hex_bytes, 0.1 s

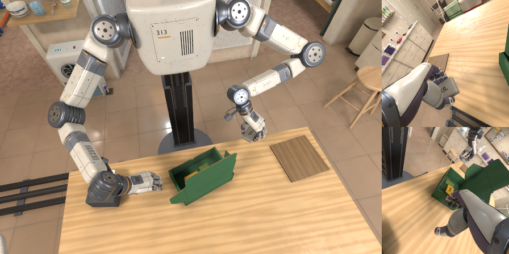R -208 829 286, 0 100 0, 87 0 48, 70, tips 15 4 125, 21 90 125, 4 89 126, -12 90 122, -27 92 108. L 240 836 517, 0 100 0, -81 0 59, 43, tips 15 -13 124, 21 -71 125, 4 -71 125, -12 -74 121, -28 -66 109. Base. Camera 1762, -3 82 56, 100 4 0

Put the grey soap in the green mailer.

7CF8027F27B786187145780080080080080080080080080080080080080080080086C8788028037F58C6B3A800800800800800800800800800800800800800800800800800800
